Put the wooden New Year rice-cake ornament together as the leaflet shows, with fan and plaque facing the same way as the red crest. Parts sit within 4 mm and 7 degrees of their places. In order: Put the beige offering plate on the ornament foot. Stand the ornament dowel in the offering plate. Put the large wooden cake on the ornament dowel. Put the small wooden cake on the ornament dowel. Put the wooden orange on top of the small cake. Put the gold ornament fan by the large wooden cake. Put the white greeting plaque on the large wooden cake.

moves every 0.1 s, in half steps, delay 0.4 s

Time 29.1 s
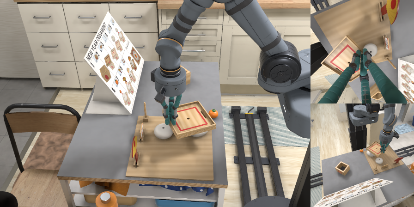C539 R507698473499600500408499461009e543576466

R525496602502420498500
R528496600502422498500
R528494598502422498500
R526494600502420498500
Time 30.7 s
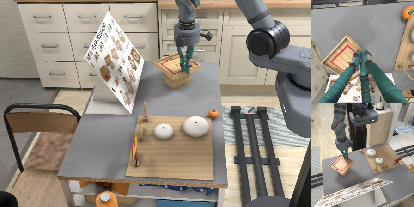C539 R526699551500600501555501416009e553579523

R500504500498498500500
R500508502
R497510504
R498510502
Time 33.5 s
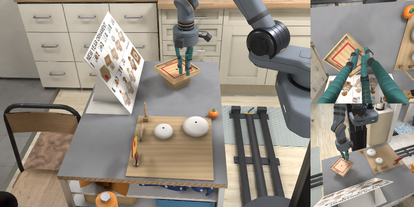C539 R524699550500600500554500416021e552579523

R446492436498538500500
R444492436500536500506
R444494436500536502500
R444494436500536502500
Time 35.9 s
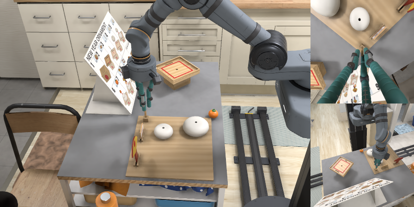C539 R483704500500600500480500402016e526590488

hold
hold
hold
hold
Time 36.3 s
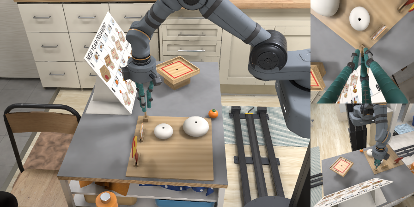C539 R483705500500600500480500402012e526591489

hold
hold
R502474500
R503446505
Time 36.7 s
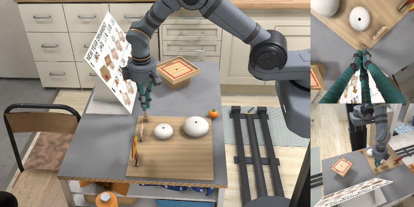C539 R483705500500600500480500402006e526591489

R516434527
R530440552500504500500
R540454576498510500500
R546466587498514498500e535482543
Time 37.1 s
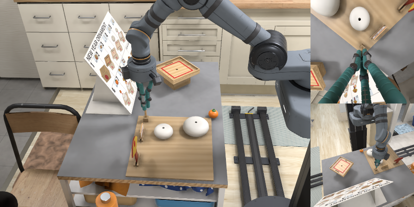C539 R483701500500600500480500402006e529587488

R549474592500516498500
R550478590502518498500
R549480592500518498500
R549480594500518500500
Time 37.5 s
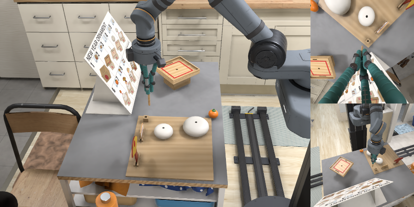C539 R488690510499600500477500403006e535582493

R549482595500518500500
R549484592500518500500
R549488594500518498500
R549494594500516498500
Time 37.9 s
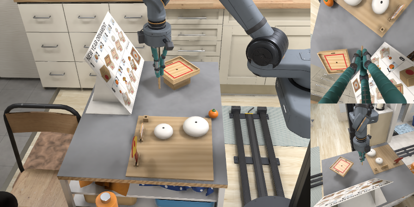C539 R499685530500600500465500406006e542579503

R544506585502510500500
R539516571502506500500
R523522544
R509526520
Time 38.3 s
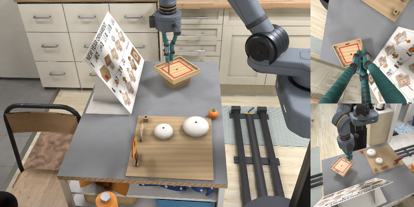C539 R510681553500600499451500413006e550580519

R501518504
hold
hold
hold
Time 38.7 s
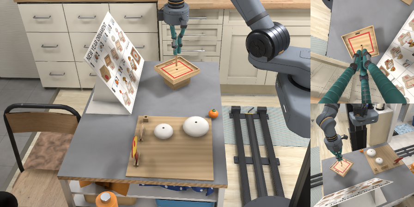C539 R517684565500600499448499415006e552583526

hold
R500504500
R500510500
R500510498
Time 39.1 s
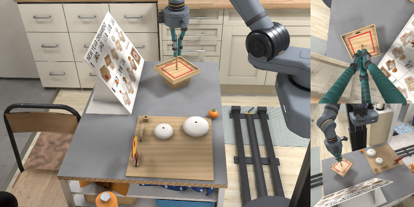C539 R517686566500600500448500415006e551583526

R500508498
R500504500
R500506500
R498508500
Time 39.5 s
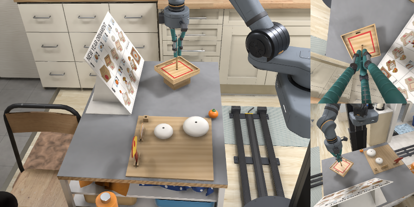C539 R517688566500600500448500415006e551584527

R500510500
R500508500
R500508500
hold
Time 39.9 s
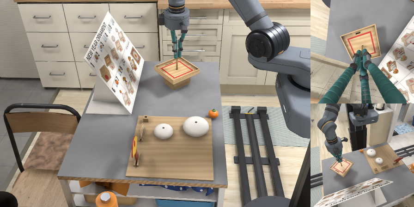C539 R517689566500600500448500415006e551584527

hold
hold
R500500500500500500515
hold
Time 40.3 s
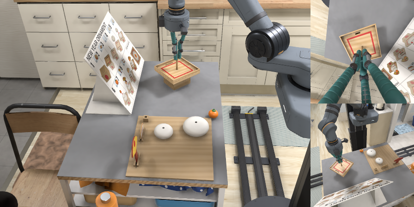C539 R517691566500600500448500415006e550585528

hold
hold
hold
hold
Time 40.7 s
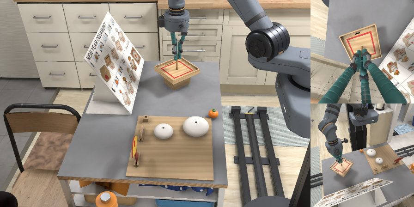C539 R517691566500600500448500415007e550585528

R500488500
R500462500
R502444486500500500504
R507442461
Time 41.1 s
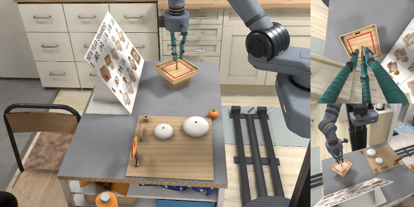C539 R517691566500600500448500415021e550585528

R511460433500502500515
R512488417500504500500
R513512411498504498521
R513526411498506498500
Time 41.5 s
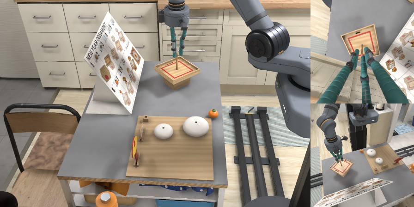C539 R517682564500600500448500415025e553580522

R513532413498508500518
R513534413498508500500
R513534413498506498522
R512534415500506498500
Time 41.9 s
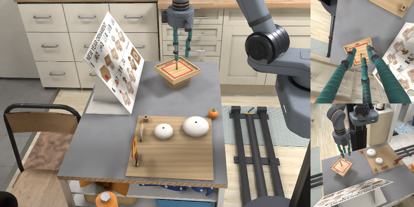C539 R520681546500600501445500416049e556573509

R512534415500506500518
R512534415498506500500
R512536415498506500521
R512536415500508500500
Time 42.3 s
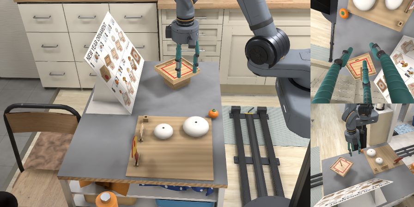C539 R523688528500600500441500419073e555571499

R512538415500508500519
R512540417
R511542421498504500500e477522454
R512544427e479528454
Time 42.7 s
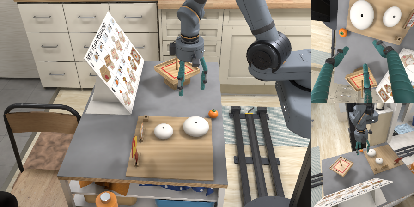C539 R526696510500600500437500422099e552571490

R510542439e482530462
R506536465e483526481
R500524488e489520494
R500512498
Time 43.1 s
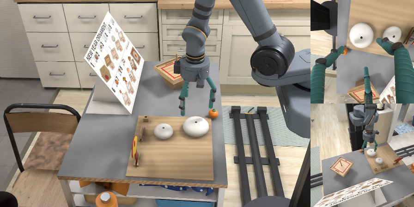C539 R529705492500600500434499425113e547576480

hold
hold
hold
R500510500
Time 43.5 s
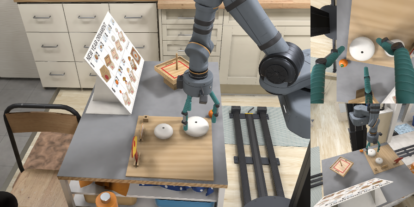C539 R530711485500600500434500425113e545580478

R500522500500500500494
R500532500e488530500
R500534502e492532499
R502530500e492528499
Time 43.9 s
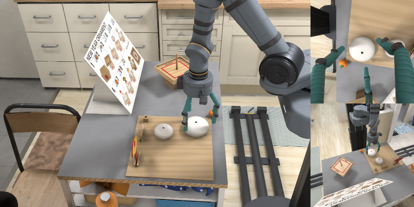C539 R530712485500600500434500425113e544581478

R502522500e492520501
Re498508500
hold
R500500500
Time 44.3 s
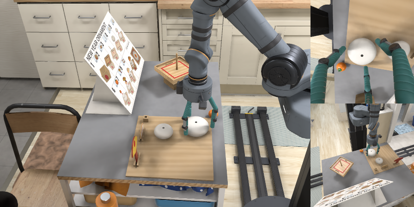C539 R530718485500600500434500425107e542586479

R500500500500500500460
R500500500500500500460
R500500500500500500460
R500500500500500500460
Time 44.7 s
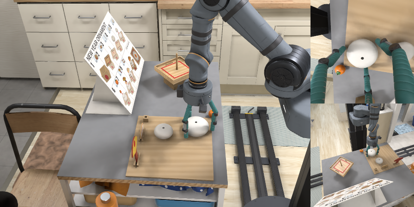C539 R531721485500600500434500425107e542588479

R500500500500500500460
R500500500500500500490
R500500500500500500490
R500502500500500500490
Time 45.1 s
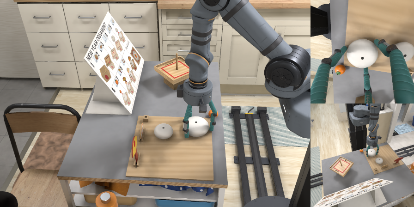C539 R531721485500600500434500425095e542588479

hold
hold
hold
hold
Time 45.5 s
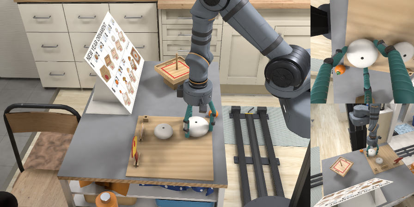C539 R531721485500600500434500425094e542588479

R500484502
R499464506
R496442524
R495430544
R491428567500502498500
R488436583
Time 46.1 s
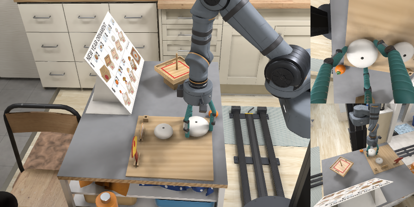C539 R531720485500600500434500425094e542587479

R486444593500502500500
R485448599500502500500
R485452601500504500500
R485456601
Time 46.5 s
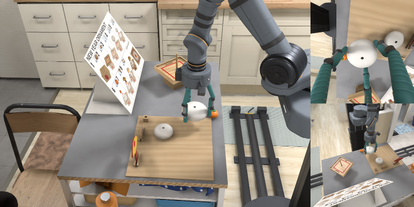C539 R529704496500600500433500425094e551576481

R485458601
R485458603502502500500
R485458603
R485458601500504502500
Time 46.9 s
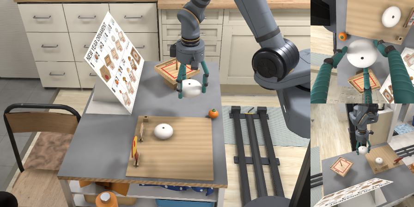C539 R526694515500600500432500427094e553574489

R485462601
R485468603
R485480599
R487492587
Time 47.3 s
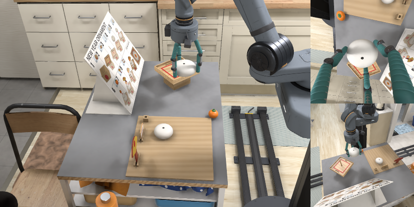C539 R522685536501600500431500427094e554575501

R491510555
R496520526
R497516506
hold
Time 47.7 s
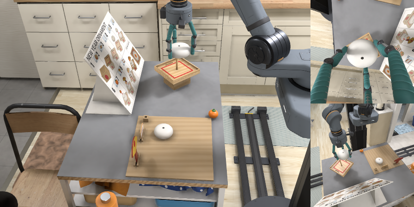C539 R518678560501600499430500428094e552582520

hold
hold
R500506502
R500512502
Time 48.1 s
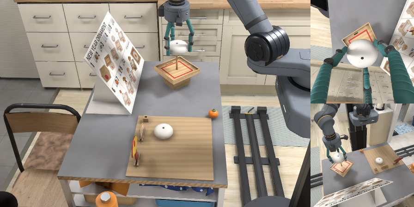C539 R517681566500600499430499428094e551584523

R498512502
R500512500
R500510498
R500510498
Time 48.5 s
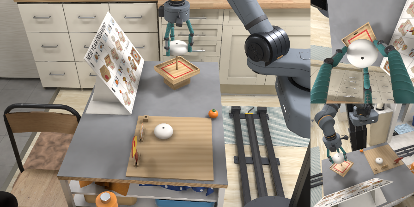C539 R517682566500600500430500428094e551584523

R500514500
R500522500
R500528500
R500532502
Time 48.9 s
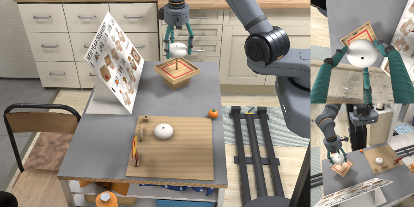C539 R517685566500600500430500428094e550586523

R500532502
R500534500
R500534500502502500500
R500534498
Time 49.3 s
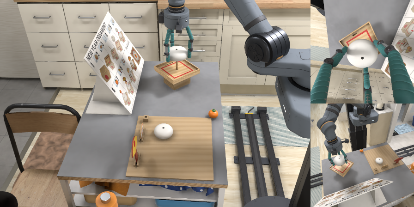C539 R517690566500600499430500428094e549588525

R500532498
R500530500
R500524502
R500516502
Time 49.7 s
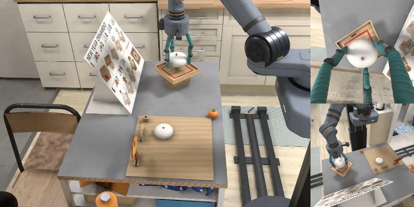C539 R517697566500600500430500429094e548591526

R500508500
hold
hold
R500500500500498500510
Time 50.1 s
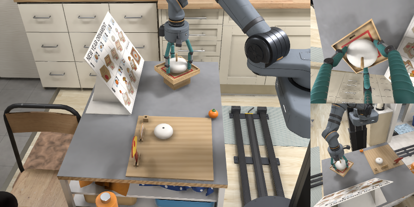C539 R517703566500600500430500429094e546594527

hold
R500500500500500500500
hold
R500490500
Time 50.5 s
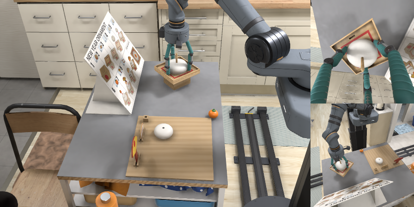C539 R517704566500600500430500429094e546595528

R500474500
R501450496
R500426490
R494414473498504500500
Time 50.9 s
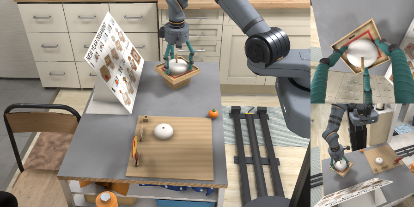C539 R517704566500600500430500429104e546595528

R490416450498506498500
R485440422498508498494
R478472403500510500500e495472420
R476502392500512500500
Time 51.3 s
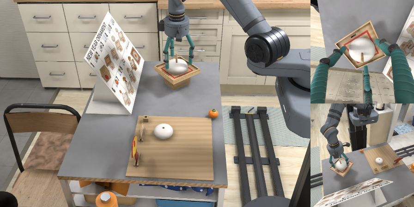C539 R517694565499600500430500429104e548589525

R476520392498512498500
R477532397498512498496
R478538401498512500500
R479540397500512500500
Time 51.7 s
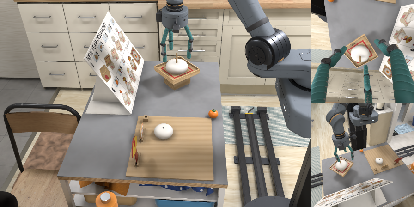C539 R513681548499600500425500434098e549579506

R479538397500512500500
R477538397500512500493
R476540401498512500500
R478542401498510500500
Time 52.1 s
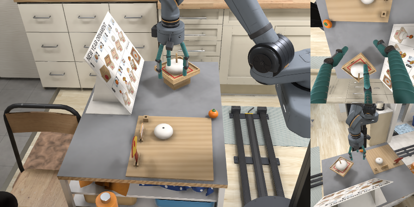C539 R509688525500600500419500441094e546579493

R478542401500508500500
R480544405500506500500
R480546413
R486544439500502502500
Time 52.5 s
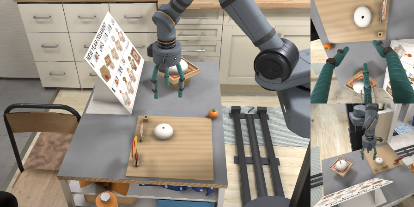C539 R504697503500600500414500449087e541582481

R492538466
R498524488
R499510496
hold
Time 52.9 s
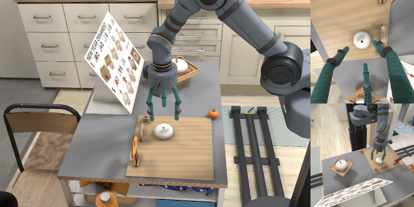C539 R500707484501600500412501452087e535587470

hold
hold
R500510502
R502520502500500500492
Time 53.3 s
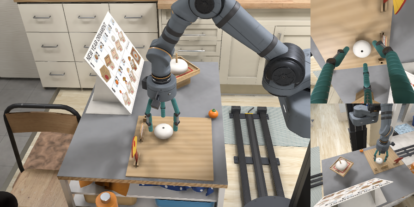C539 R500711481500600500412500453087e534589470

R502532500
R500536500
R498530500
R500522500
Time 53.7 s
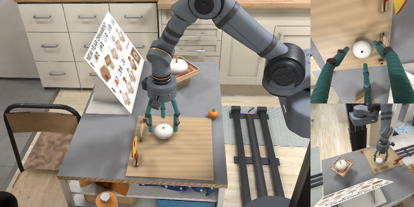C539 R500713481500600500412500452087e533590470

hold
R500502500
hold
R500500500500500500460
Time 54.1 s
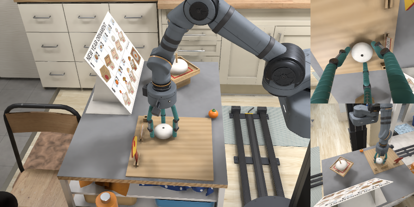C539 R500720481500600500412500452079e530595471

R500500500500500500460
R500500500500500500460
R500500500500500500460
R500500500500500500490
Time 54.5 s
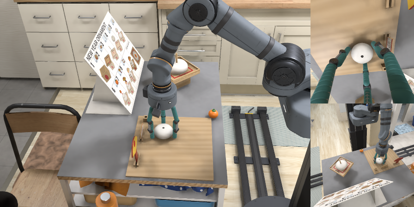C539 R500720481500600500412500452079e530595471

R500500500500500500490
R500500500500500500490
hold
hold
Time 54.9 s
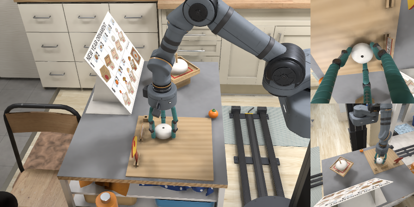C539 R500720481500600500412500452069e530595471

hold
R501484504
R504464513
R510448536498504500500
R516442564498508500500
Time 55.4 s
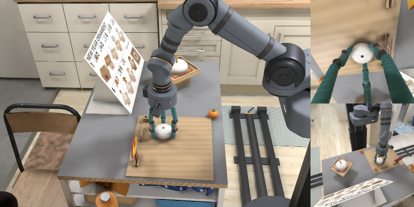C539 R500720481500600500412500452068e530595471

R518442584500516500500
R520446595500526498500
R520450597500532498500
R520450599500534498500
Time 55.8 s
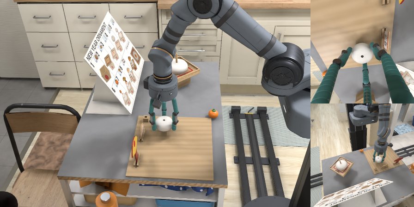C539 R502710488499600500411499455068e535588475

R522452599500534500500
R522454599500534500500
R521454601500534500500
R521454601500534500500
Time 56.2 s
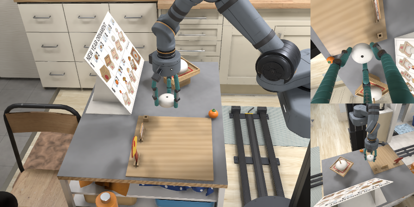C539 R505699509500600500403500475068e541583487

R522454599500534500500
R522454599502534498500
R521456601502532500500
R521462601500526500500
